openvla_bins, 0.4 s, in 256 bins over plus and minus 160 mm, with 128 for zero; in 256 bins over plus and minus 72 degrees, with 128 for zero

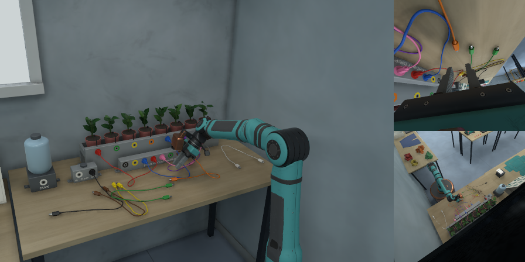R -96 160 1672, -64 77 7, 37 38 -85, 29. Camera 910, 5 -91 -40

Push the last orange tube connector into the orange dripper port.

125 160 142 128 130 128 68
